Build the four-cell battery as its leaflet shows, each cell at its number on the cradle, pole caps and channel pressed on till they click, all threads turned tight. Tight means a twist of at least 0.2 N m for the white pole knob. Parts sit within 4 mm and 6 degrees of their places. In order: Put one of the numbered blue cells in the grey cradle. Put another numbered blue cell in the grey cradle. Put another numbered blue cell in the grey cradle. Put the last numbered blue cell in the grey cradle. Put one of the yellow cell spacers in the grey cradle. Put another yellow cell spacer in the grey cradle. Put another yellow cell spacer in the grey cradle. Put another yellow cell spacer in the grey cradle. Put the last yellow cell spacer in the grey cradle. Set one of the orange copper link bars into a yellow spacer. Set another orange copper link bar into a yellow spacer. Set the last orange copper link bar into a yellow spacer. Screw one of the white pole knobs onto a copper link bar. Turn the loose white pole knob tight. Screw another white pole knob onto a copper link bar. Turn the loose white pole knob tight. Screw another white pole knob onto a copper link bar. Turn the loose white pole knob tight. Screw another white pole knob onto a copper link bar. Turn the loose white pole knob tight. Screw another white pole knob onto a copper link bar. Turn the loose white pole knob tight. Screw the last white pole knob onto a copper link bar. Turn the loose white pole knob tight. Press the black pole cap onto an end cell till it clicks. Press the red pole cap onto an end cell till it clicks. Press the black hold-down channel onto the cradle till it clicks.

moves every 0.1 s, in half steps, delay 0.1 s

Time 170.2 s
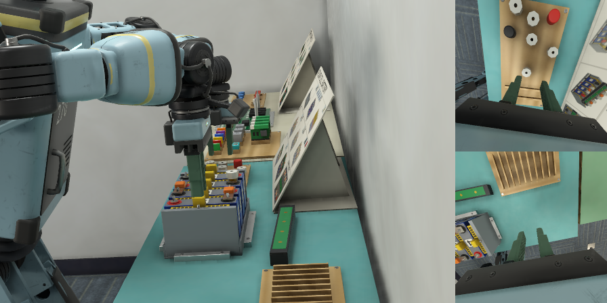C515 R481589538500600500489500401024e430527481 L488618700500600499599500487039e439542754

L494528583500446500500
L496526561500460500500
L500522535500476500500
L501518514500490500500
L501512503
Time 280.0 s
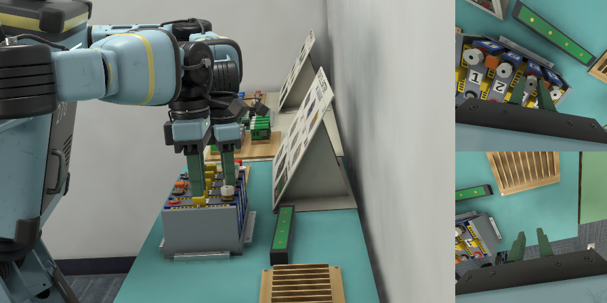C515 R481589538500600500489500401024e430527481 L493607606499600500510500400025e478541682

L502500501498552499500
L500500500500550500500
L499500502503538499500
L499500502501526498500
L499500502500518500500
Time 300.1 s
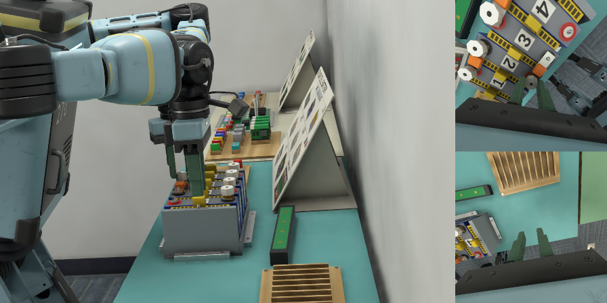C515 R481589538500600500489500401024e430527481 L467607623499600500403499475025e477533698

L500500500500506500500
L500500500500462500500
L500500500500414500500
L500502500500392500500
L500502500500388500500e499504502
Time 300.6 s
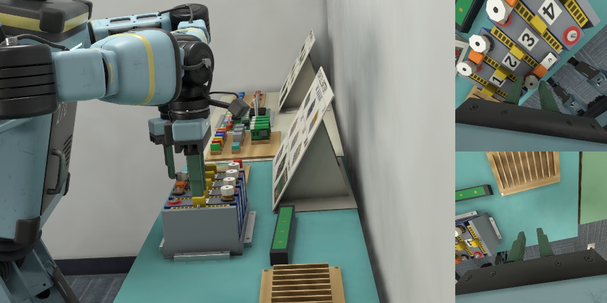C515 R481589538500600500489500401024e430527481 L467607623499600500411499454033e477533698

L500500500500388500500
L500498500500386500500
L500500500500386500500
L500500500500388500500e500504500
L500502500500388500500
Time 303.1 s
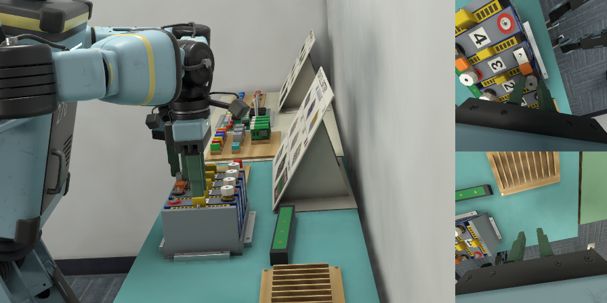C515 R481590538500600500489500401024e430527481 L467607623500600499423500564025e476544700

hold
L500500500500500500494
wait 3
L500500500500546500500
L500500500500594500500
L500500500500612500500
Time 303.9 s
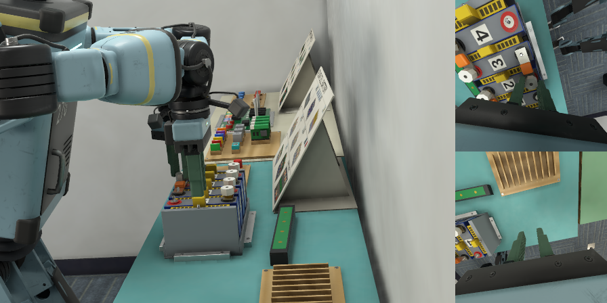C515 R481589538500600500489500401024e430527481 L467607623500600499428500569025e476544700

L500500500500612500500
L500500500500614500500e502484497
L500500500500614500500
L499500502500614500500
L499500502500612500500
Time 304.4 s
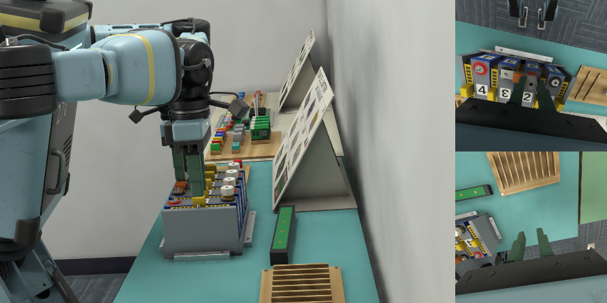C515 R481589538500600500489500401024e430527481 L467607623499600499524501597025e476541700

L499500502500612500500
L499500502500612500500e501484498
L499500502500612500500
L499500502500614500500
L501500503500614500500
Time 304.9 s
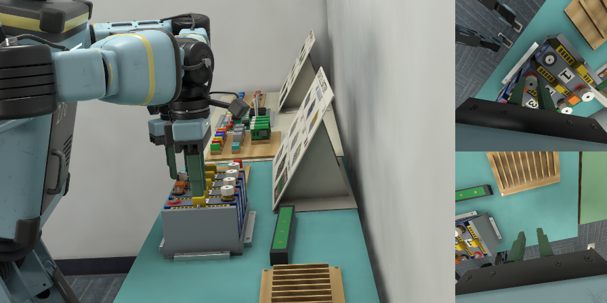C515 R481589537500600500489500401024e430527481 L467607623500600499596501529025e477538699

L501500503500612500500
L501500503500612500500
L502500501500614500500e499486497
L502500501500614500500
L502500501500612500500
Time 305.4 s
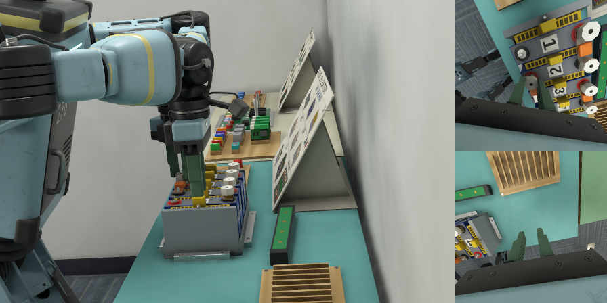C515 R481589537500600500489500401024e430527481 L467607623499600499572500431025e477537699

L502500501500612500500
L502500501500612500500
L502500501500614500500
L502500501500614500500e501488498
L502500501500612500500
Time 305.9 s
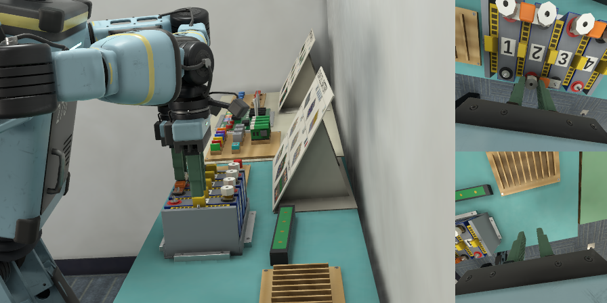C515 R481589538500600500489500401024e430527481 L467607623499600500477499403025e477535698

L502500501500612500500
L502500501500614500500
L502500501500606500500
L500500500500572500500
L500500500500536500510
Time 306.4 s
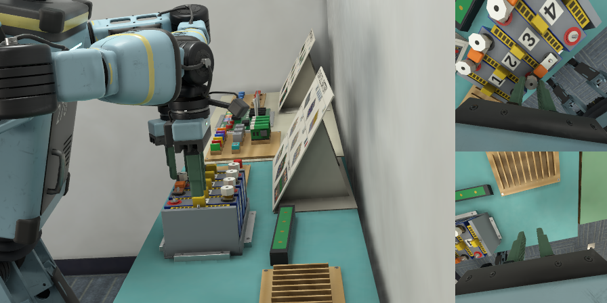C515 R481589538500600500489500401024e430527481 L467607623500600500405500470025e477533698

L500498500500518500508
L500498500500506500500
L500500500500462500500e500496500
L500502500500416500500
L500500500500392500500
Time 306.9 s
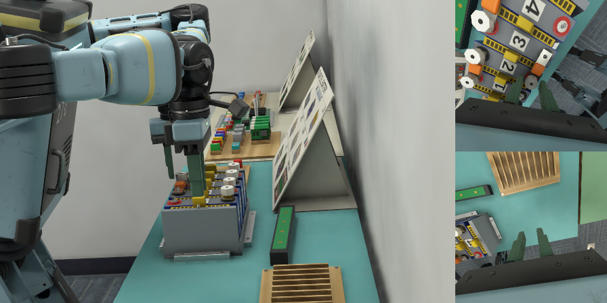C515 R481589538500600500489500401024e430527481 L467607623500600500403500477033e477533698

L500500500500386500500
L500500500500388500500e499502502
L500500500500388500500
L501500498500388500500
L500502500500386500500
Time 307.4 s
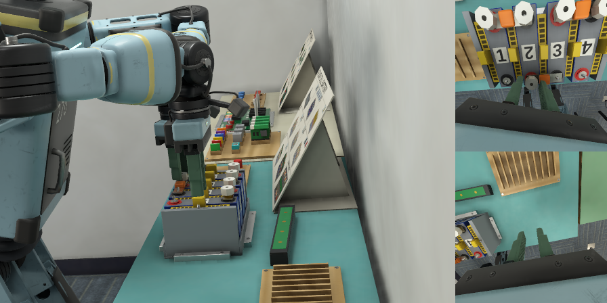C515 R481589538500600500489500401024e430527481 L467607623500600500469500405033e477534698

L500500500500386500500e501504503
L500500500500388500500
L500500500500388500500
L500500500500388500500
L500500500500388500500
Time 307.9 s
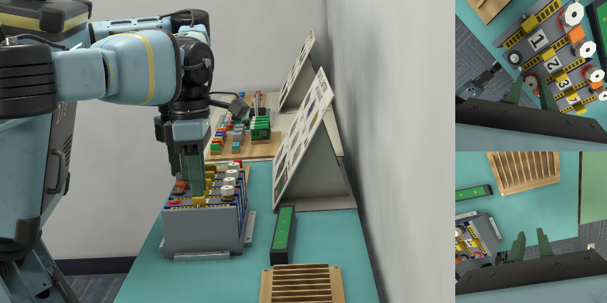C515 R481589538500600500489500401024e430527481 L467607623499600500567500426033e477536699

L500500500500386500500e500502500
L500500500500386500500
L498500499500388500500
L500500500500388500500
L500500500500388500500
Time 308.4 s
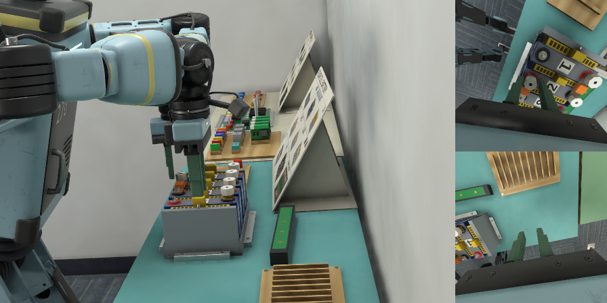C515 R481589538500600500489500401024e430527481 L467607623499600499598501521033e476539699

L500500500501386498500e500506500
L500500500501386498500
L500500500500388500500
L500500500499388502500
L500500500500388500500e500506500
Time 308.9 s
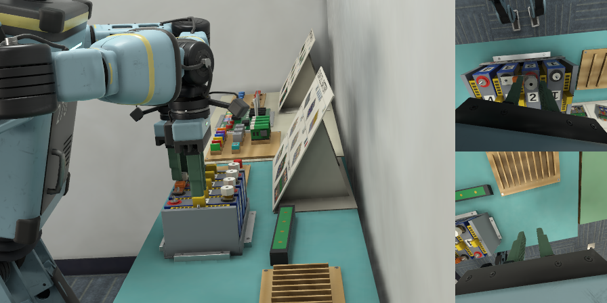C515 R481589537500600500489500401024e430527481 L467607623500600499531501595033e476542700

L500500500500386500500
L500500500500388500500
L500500500502394501487
L500500500502426501500
L500500500500466500500
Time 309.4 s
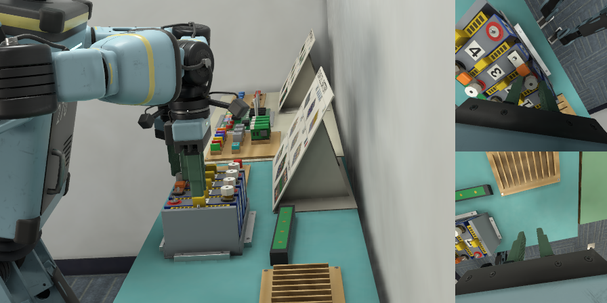C515 R481589538500600500489500401024e430527481 L467607623500600500434500575032e476545700

L500500500500488500500
hold
L500500500500500500494
hold
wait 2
L500500500500548500500e501488498
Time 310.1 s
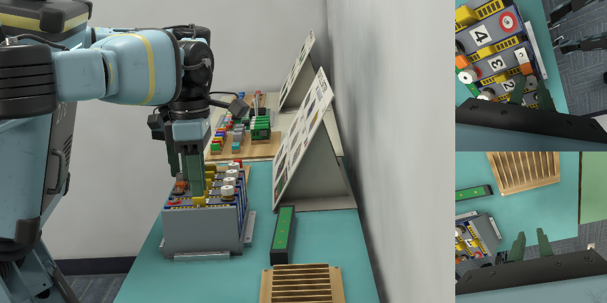C515 R481589538500600500489500401024e430527481 L467607623499600500423500564025e476545700

L500500500500594500500
L500500500500610500500
L500500500500612500500
L500500500500612500500e501486498
L500500500500612500500
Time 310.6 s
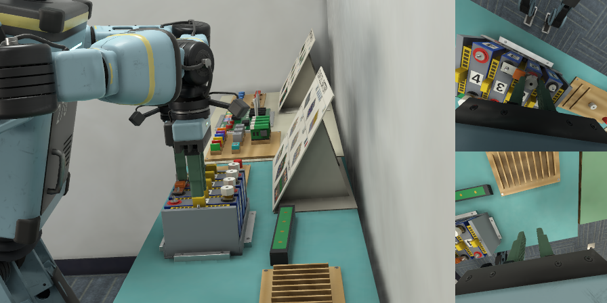C515 R481589538500600500489500401024e430527481 L467607623500600500498500600025e476543700

L500500500500614500500
L499500502500614500500
L499500502500614500500e503486499
L499500502499612502500
L499500502500614500500
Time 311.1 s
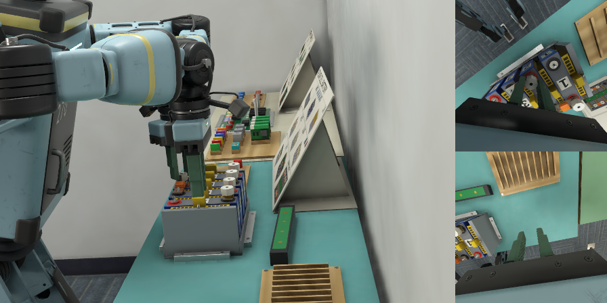C515 R481590537500600500489500401024e430527481 L467607623500600499585500552025e477540699

L499500502500614500500
L501500503500612500500
L501500503500612500500e499486497
L502500501502614501500
L502500501502614501500
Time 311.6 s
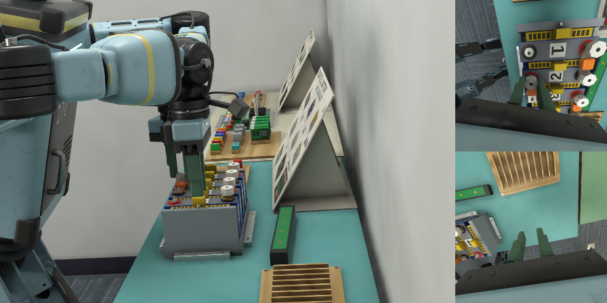C515 R481589537500600500489500401024e430527481 L467607623500600499588500452025e477537699

L502500501500612500500
L502500501500612500500
L502500501500612500500e501488498
L502500501500612500500
L502500501500612500500
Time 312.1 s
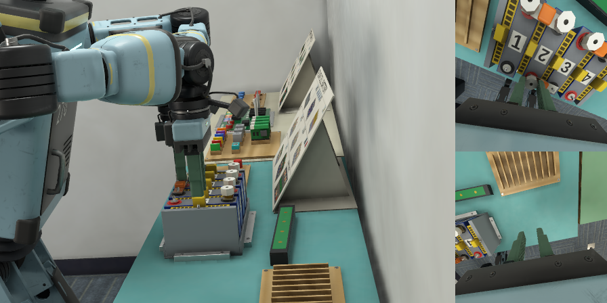C515 R481589538500600500489500401024e430527481 L467607623499600499502499400025e477535698

L502500501500612500500
L502500501500614500500
L502500501500612500500e499488497
L502500501500612500500
L500500500500606500500
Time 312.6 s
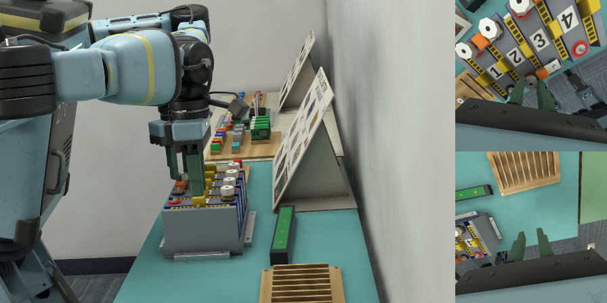C515 R481589538500600500489500401024e430527481 L467607623499600500415499448025e477533698

L500500500500574500500
L500500500500536500510
L500500500500518500509
L500500500500506500500
L500500500500462500500
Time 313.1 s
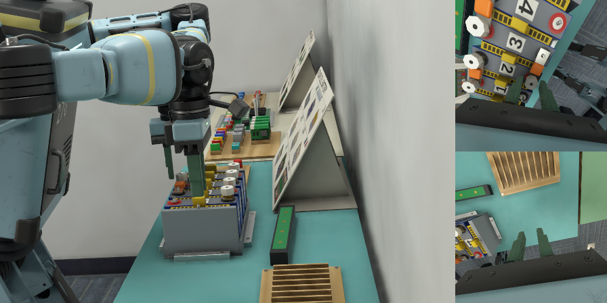C515 R481589538500600500489500401024e430527481 L467607623500600500400500493034e477533698

L500500500500416500500e499500502
L500500500500394500500
L500500500500390500500
L500502500500388500500
L500500500500388500500e501504503
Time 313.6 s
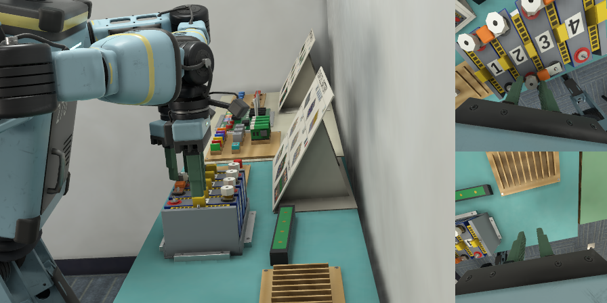C515 R481590538500600500489500401024e430527481 L467607623499600500436500423034e477533698

L500500500500388500500
L500500500500388500500
L500500500500388500500
L500500500500390500500
L500500500500388500500e500502500
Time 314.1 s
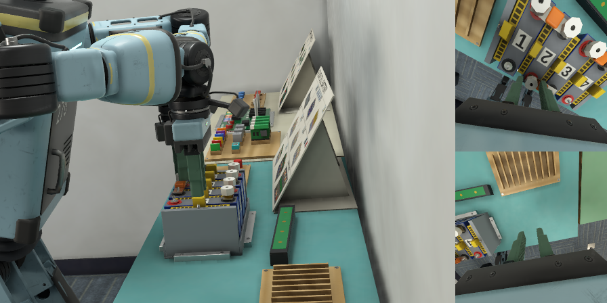C515 R481589538500600500489500401024e430527481 L467607623499600500533500406034e477536698

L500500500501388498500
L500500500501388498500
L498500499500390500500
L500500500500390500500
L500500500500388500500e499506502
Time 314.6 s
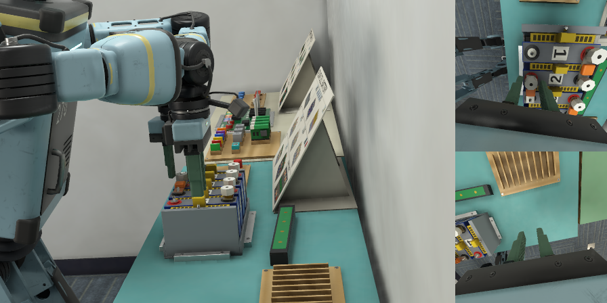C515 R481589538500600500489500401024e430527481 L467607623499600500598501480034e477538699

L500500500500390500500
L500500500500388500500
L500502500500388500500
L500500500501388498500e500506500
L500500500500390500500
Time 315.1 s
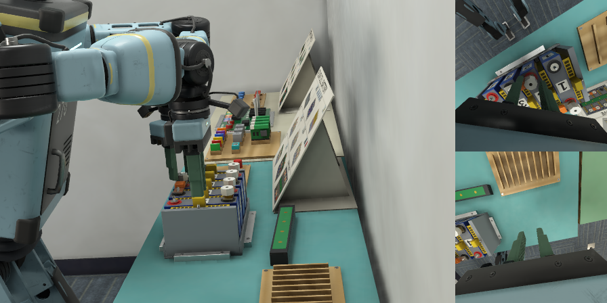C515 R481589538500600500489500401024e430527481 L467607623499600499567501574034e476540700

L500500500500390500500
L500500500500388500500
L500500500500394500480e500506500
L500500500500428500500
L500500500500466500500
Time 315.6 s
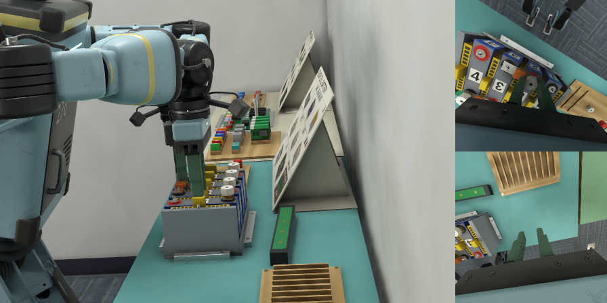C515 R481589538500600500489500401024e430527481 L467607623499600499476501597025e476543700

L500500500500488500500
hold
hold
L500500500500542500500
L500500500500582500500
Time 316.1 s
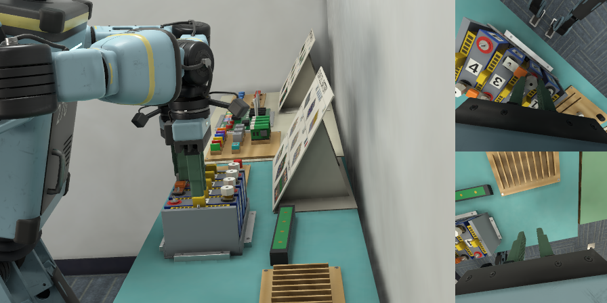C515 R481589538500600500489500401024e430527481 L467607623499600499470501595025e476543700

L500500500500598500500
L500500500500598500500
L500500500500598500500e502486497
L500500500500598500500
L500500500500600500500
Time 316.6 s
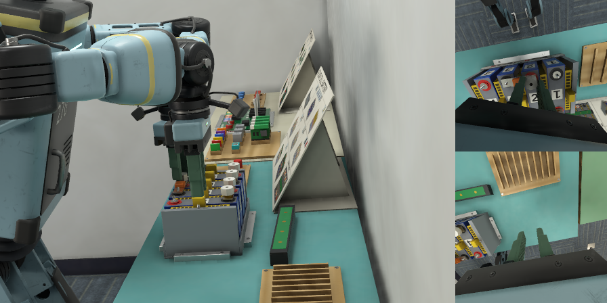C515 R481589538500600500489500401024e430527481 L467607623499600499556501583025e476541699

L500500500500600500500
L500500500500598500500
L500500500500598500500e501486498
L500500500500600500500
L500500500500598500500
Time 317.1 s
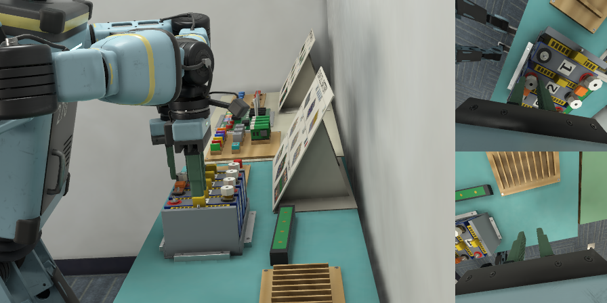C515 R481589538500600500489500401024e430527481 L467607623499600500600501506025e477538699

L500500500500600500500
L500500500500600500500
L500500500500598500500
L500500500500594500500e500488500
L502500501500578500500
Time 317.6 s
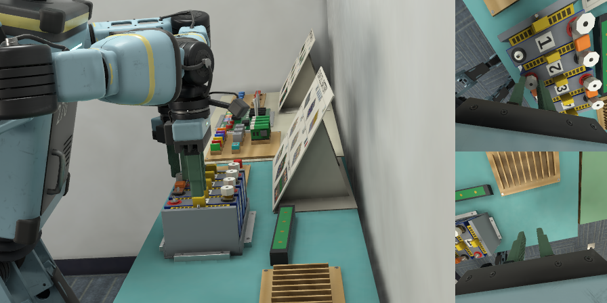C515 R481589538500600500489500401024e430527481 L467607623500600500565500424025e477537698

L500500500500562500500
L500500500500554500500
L500500500499552502500
L500500500499550502500
L500500500500550500500
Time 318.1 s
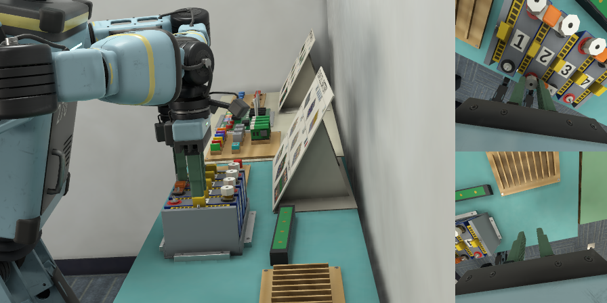C515 R481589538500600500489500401024e430527481 L467607623499600500515500401025e477535698

L502500501500550500500
L502500501500550500500
L500500500500550500500e500490500
L500500500500552500500
L500500500500552500500
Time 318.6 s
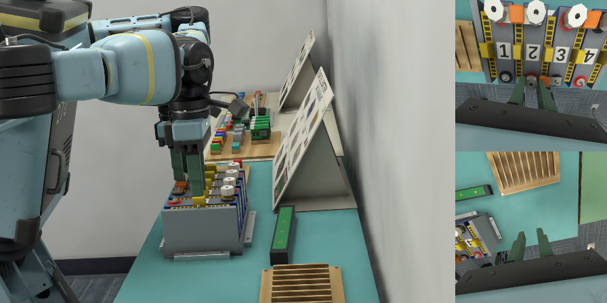C515 R481589538500600500489500401024e430527481 L467607623499600500469499405025e477534698

L500500500500550500500
L500500500500538500500
L500500500500524500500
L500500500500520500500
L500500500500518500500
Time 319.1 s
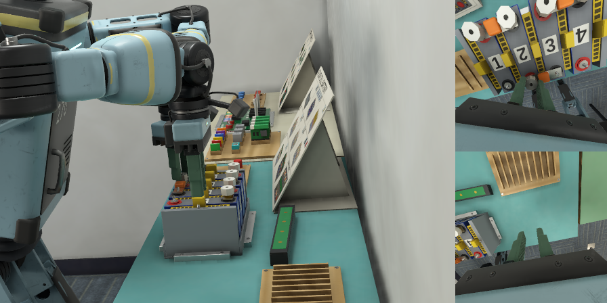C515 R481589538500600500489500401024e430527481 L467607623499600500439499421023e477534698

L499500502500518500500
L499500502500520500500
L499500502500520500500
L500500500500494500500
hold
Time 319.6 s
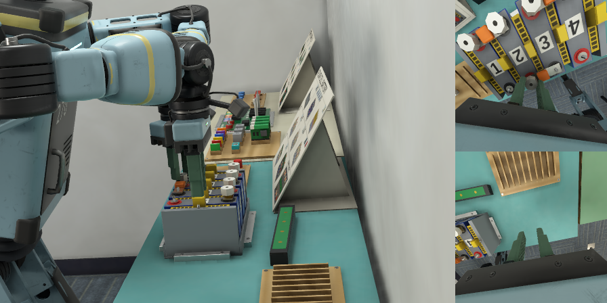C515 R481589537500600500489500401024e430527481 L467607623499600500429499430023e477534698

hold
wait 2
L500498500500498500513
hold
L500496500
L501494503500498500500
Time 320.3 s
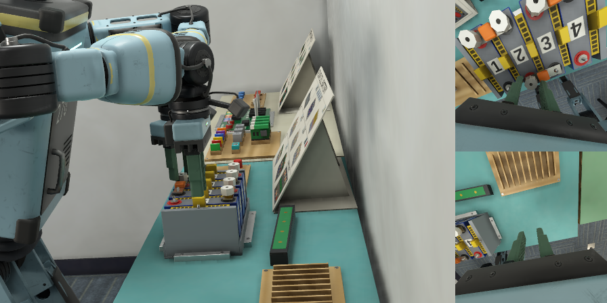C515 R481589538500600500489500401024e430527481 L467607623500600500432499427036e477534698

L502478508500492500500
L504462517500482500500
L509468536500462500500
L511484554500444500500
L515496563500436500500
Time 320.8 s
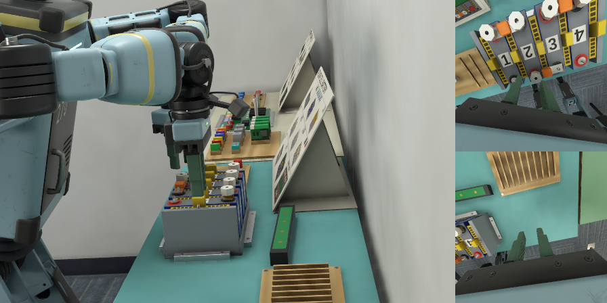C515 R481589537500600500489500401024e430527481 L468601627500600499444499417036e475530703

L516500566500436500500e476494565
L514504565500436500500e475496564
L515506563500436500503e471500562
L515508563500436500500
L515510563500434500500
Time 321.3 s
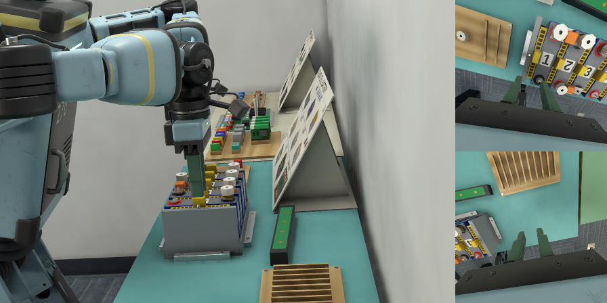C515 R481590538500600500489500401024e430527481 L472601644500600499501499400039e469530721

L514516565502434501500
L514518565500436500500
L515522563500436500500
L515524563500436500500e463510548
L517528564500436500500e461508544
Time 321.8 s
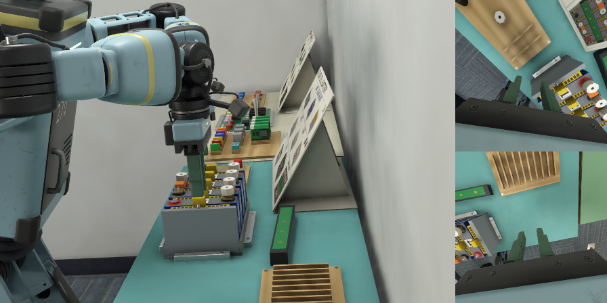C515 R481589538500600500489500401024e430527481 L476605662500600499558499419039e459533736

L515530563500434500500
L514530565500434500500
L513536567502436501500
L515532563500436500500
L516532562500436500500
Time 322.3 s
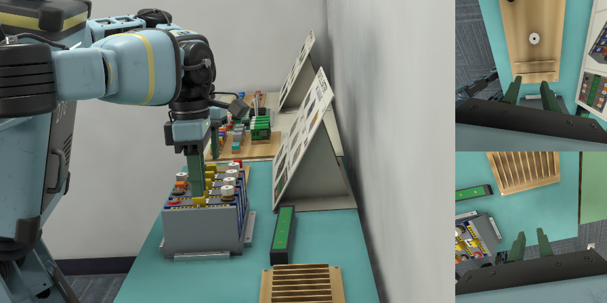C515 R481590538500600500489500401024e430527481 L480614679500600499594500467039e448537747

L516530562501438498500
L514530561501440498500e470506522
L511528547500452500500
L508526533500468500500
L504522517500482500500
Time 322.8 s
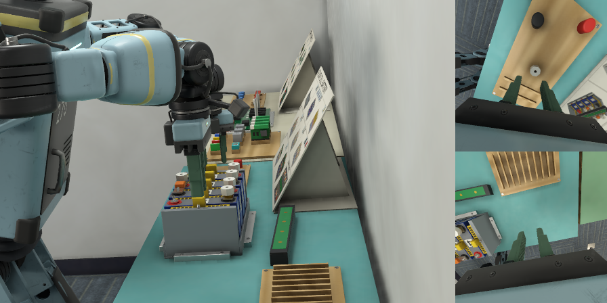C515 R481590538500600500489500401024e430527481 L484622695500600499598500522039e440540753

L500518507
L502510501
L500506500
L500504500
hold
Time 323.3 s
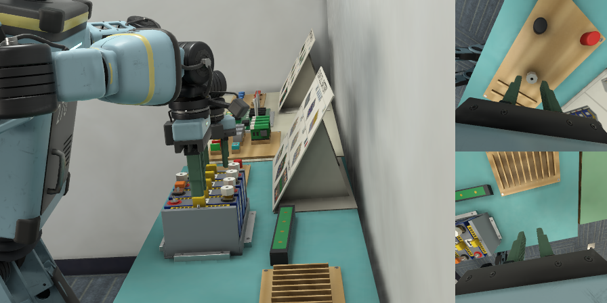C515 R481589538500600500489500401024e430527481 L485626697500600499596500529039e439542753

hold
hold
hold
L503516499
L504530498
L503528499
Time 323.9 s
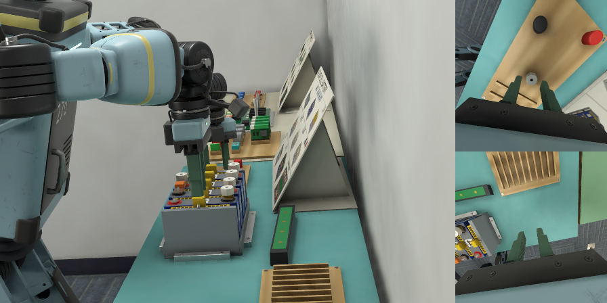C515 R481589538500600500489500401024e430527481 L485629697500600499596500529039e439542753

L503518499
L500510500
L500506500
hold
L500502500500500500479
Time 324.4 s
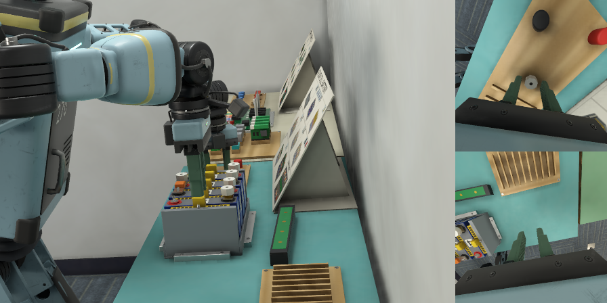C515 R481589538500600500489500401024e430527481 L485632697500600499596500529039e441545752

hold
hold
hold
L498496499
L498476492500494500494
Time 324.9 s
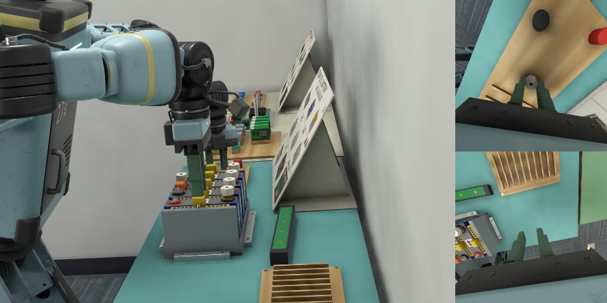C515 R481589538500600500489500401024e430527481 L485632697500600499596500529023e441545752

L496452479500484500500
L490440452500464500500
L483442424500444500500e536482475
L480442410502434501500e550482465
L479444407502432501500e552486457
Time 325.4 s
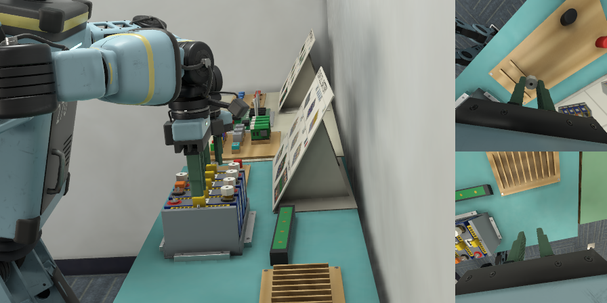C515 R481589538500600500489500401024e430527481 L483619685501600499582500558023e444541750

L479446407500430500500e553488453
L479446407500430500500e555484445
L478450409499430502500e556486440
L479450407500430500500e555484433
L479462407500430500500e553488425
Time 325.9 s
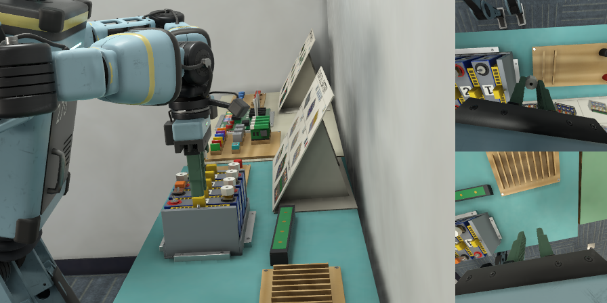C515 R481590538500600500489500401024e430527481 L477605660500600500531500595023e459537736

L481468409498430499500e548490422
L479478407498430499500e546494418
L479486407500430500500e542498413
L481490409500430500500e536500412
L479496407498430499500e528502409
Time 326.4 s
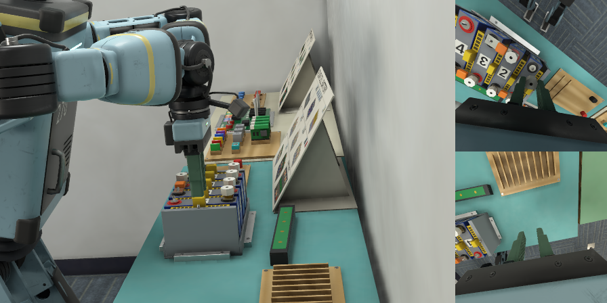C515 R481589538500600500489500401024e430527481 L472598635500600500467500595023e472535714

L479500407497430501500e523506409
L482498411497432501500
L482508426500442500500
L486512442500456500500
L492518467498474499500
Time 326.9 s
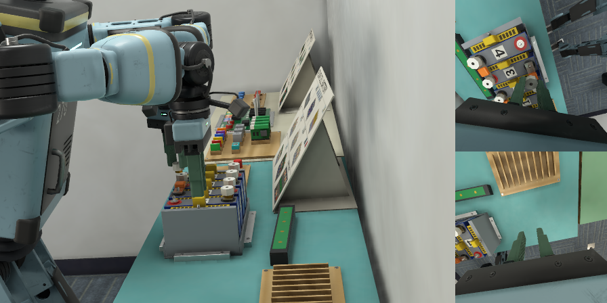C515 R481589537500600500489500401024e430527481 L466598612500600500421500561023e478536690

L498520487498488499500
L499514497
L500508500
L500504500
L500504500
